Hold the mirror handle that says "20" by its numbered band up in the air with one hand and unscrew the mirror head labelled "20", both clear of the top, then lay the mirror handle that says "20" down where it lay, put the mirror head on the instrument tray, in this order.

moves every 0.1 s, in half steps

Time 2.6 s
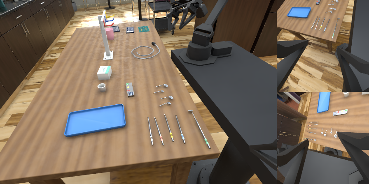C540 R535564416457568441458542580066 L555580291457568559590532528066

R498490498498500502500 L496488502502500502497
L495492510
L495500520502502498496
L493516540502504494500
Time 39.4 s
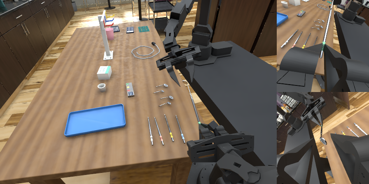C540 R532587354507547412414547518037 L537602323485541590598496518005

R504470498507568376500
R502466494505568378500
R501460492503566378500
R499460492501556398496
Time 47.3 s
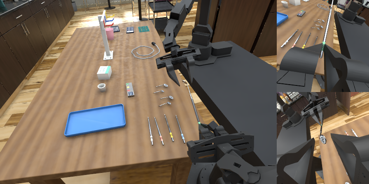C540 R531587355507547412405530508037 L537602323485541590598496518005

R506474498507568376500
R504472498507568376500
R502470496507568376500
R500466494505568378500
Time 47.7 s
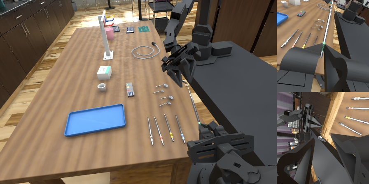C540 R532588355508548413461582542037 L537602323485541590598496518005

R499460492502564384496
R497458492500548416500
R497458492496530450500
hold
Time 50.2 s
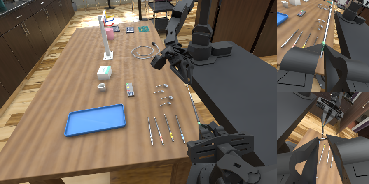C540 R533586354508548413433437460018 L536602323485541590598496519005

R504474500483432633500
R504474502483432631500
R504474502485432631500
R502476502485432631500
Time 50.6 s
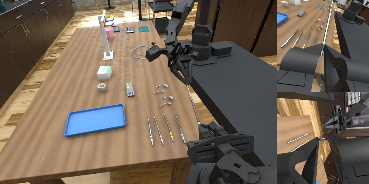C540 R533586354508548412513413453018 L536602323485541590598496519005

R500478502485432633500
R498480502485432633500
R498478504485432633500
R500476506485432633500
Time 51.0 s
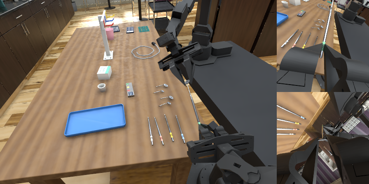C540 R533587354508548412584450480018 L536602323485541590598496518005

R497476508485430633500
R497476508485430633500
R495474508485430633500
R493472508485432633500
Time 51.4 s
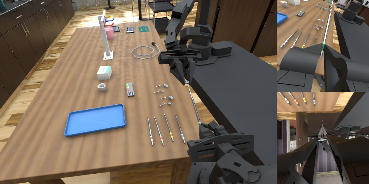C540 R533587355508548413595524522018 L537602323485541590598496518005

R492468505483432633500
R490464505483436627500
R490464505486454591500
hold
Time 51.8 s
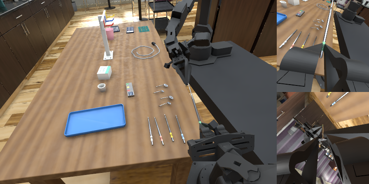C540 R533587355508548413544577547018 L537602323486541590598496518005

R488466503493494520500
R488466503
hold
R488464503492502505519
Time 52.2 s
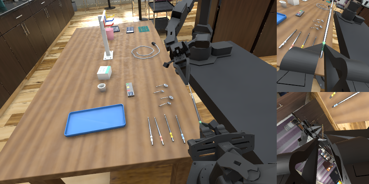C540 R533587355509548413537579548018 L537602324486541590598496517005

hold
hold
R494468500
R498470498494504498500
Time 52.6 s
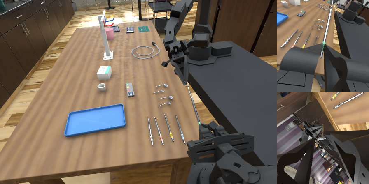C540 R532586356508548413537580547037 L537602323485541590598496518005

R504474494499524460500
R507480492502546418500
R503484488506564384500
R495488488507568374500
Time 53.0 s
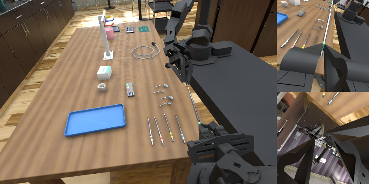C540 R532586355508548412565564541037 L537602323485541590598496518005

R489490489509570370500
R485488489509570370500
R485486491509570372500
R487484491507570372500
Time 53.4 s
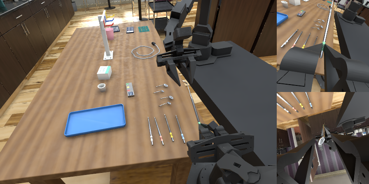C540 R532587354508548413599485500037 L537602323485541590598496518005

R488484493507570372500
R490484493505572370500
R490486495507572370500
R494492498507572368500
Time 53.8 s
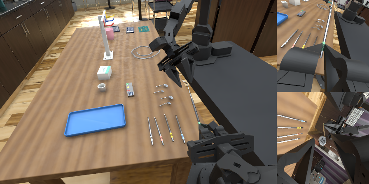C540 R531587354508548412553424463037 L537602323485541590598496518005

R496496500509572368500
R498496502509570368500
R500498502509570368500
R500496502509568376496
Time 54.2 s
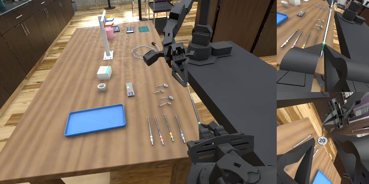C540 R531587354508547412469418453037 L537602323485541590598496518005

R500496502506552408500
R500494502504532444500
R500492500500514476500
hold
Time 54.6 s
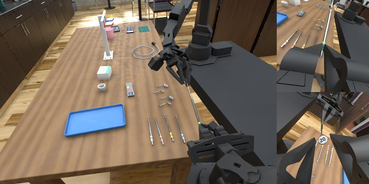C540 R530588355507548412429441462033 L537602323485541590598496518005

hold
R496486498495496510497
R492482493495490520467
R492482493495490520500
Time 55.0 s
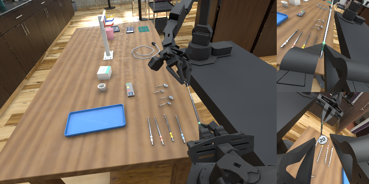C540 R530588355507548412430440461033 L537602323485541590598496518005

hold
hold
hold
hold
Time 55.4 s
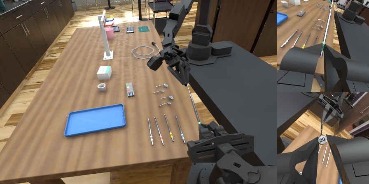C540 R530588355508548412434437460018 L537602323485541590598496518005

R494482494495496510500
R494480494493476546500
R495476492490454589500
R495466490485436623500
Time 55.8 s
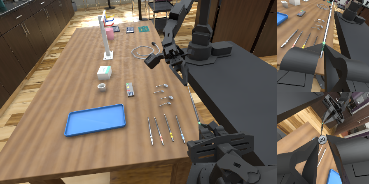C540 R530588354508548413462421453018 L537602323485541590598496518005

R495458488484430635500
R499452488482430637500
R503450488482430637500
R509454491482430637500
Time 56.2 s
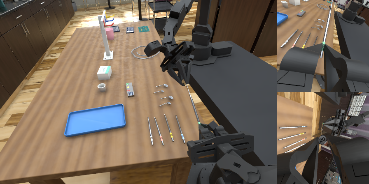C540 R530586354508548413536417457017 L537602323485541590598496518005

R513458493482430635500
R514462497482430635500
R516464501483430633500
R518466503483432631500
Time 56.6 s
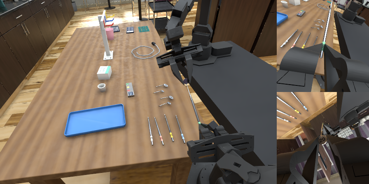C540 R532585353508548413598478496017 L537602323485541590598496518005

R516468505483432631500
R514470507483432631500
R511472509483432633500
R505474512483434633500
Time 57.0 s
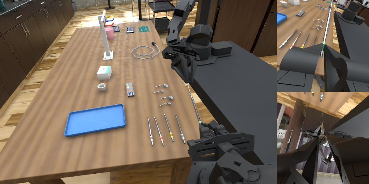C540 R535585354508548413579551535017 L537602323485541590598496518005

R499476514483438625500
R495474512488458589500
R491472509491480549500
hold
